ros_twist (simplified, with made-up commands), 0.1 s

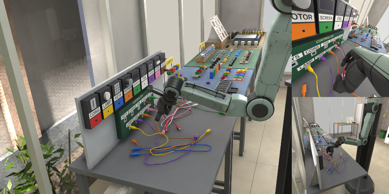R 435 -395 955, 33 -17 -93, -49 -87 -1, 19, tips 22 29 129, 23 83 131, 8 52 90, -13 48 80. Base. Camera 825 768 1550, -26 -89 -36, -95 31 -8

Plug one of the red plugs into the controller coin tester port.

twist: {linear: {x: -0.067, y: -0.062, z: 0.045}, angular: {x: -0.07, y: -0.14, z: 0.95}}
gripper: {position: 0.023}
thumb: {thumb_x: 0.009, thumb_y: 0.030, thumb_z: -0.013}
index: {index_x: 0.001, index_y: -0.026, index_z: -0.002}
middle: {middle_x: 0.000, middle_y: 0.000, middle_z: 0.000}
ring: {ring_x: 0.000, ring_y: 0.000, ring_z: 0.000}
cmd_vel: {linear: {x: 0.000, y: 0.000}, angular: {z: 0.00}}
